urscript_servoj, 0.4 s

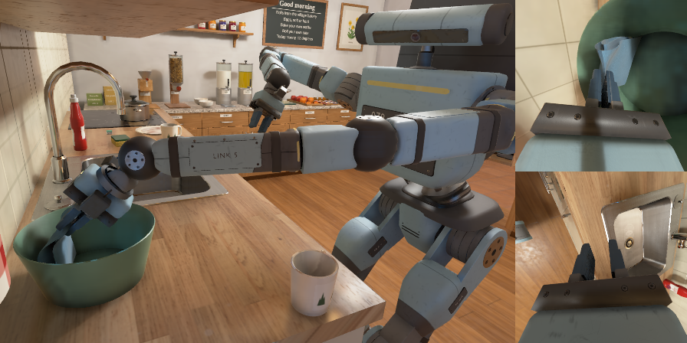R joints 128 66 -123 141 -108 54 -9, 452 -249 189, 52 29 -80, 85 -9 52, 26. L joints 86 -4 -93 19 79 -38 -74, 967 69 107, 73 -17 -67, -65 15 -74, 5. Torso joints 283. Camera 898 665 396, -42 -85 -33, -90 43 4
servoj([2.2269, 1.1502, -2.1511, 2.4552, -1.8821, 0.9442, -0.1487]) # right
rq_move(186) # right
servoj([1.4964, -0.0711, -1.6252, 0.3286, 1.3824, -0.6632, -1.2831]) # left
rq_move(241) # left
set_torso([0.283])

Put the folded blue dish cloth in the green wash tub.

servoj([2.2262, 1.1509, -2.1518, 2.4541, -1.8819, 0.9426, -0.1505]) # right
servoj([1.5312, 0.0608, -1.7309, 0.6027, 1.3941, -0.7934, -1.1212]) # left
rq_move(255) # left
